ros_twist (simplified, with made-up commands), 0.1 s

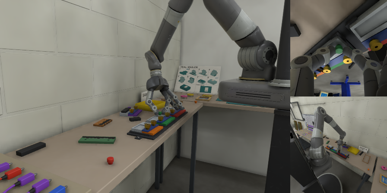R 439 177 852, -25 13 -96, -53 -85 2, 14, tips 0 -19 176, 30 114 166, 0 19 178, -30 111 168. Base. Camera -129 963 1085, 64 -75 -17, -76 -65 1

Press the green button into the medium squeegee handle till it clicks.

twist: {linear: {x: 0.000, y: 0.000, z: 0.000}, angular: {x: 0.00, y: 0.00, z: 0.00}}
gripper: {position: 0.000}
thumb: {thumb_x: 0.000, thumb_y: 0.000, thumb_z: 0.000}
index: {index_x: 0.000, index_y: 0.000, index_z: 0.000}
middle: {middle_x: 0.000, middle_y: 0.000, middle_z: 0.000}
ring: {ring_x: 0.000, ring_y: 0.000, ring_z: 0.000}
cmd_vel: {linear: {x: 0.000, y: 0.000}, angular: {z: 0.00}}
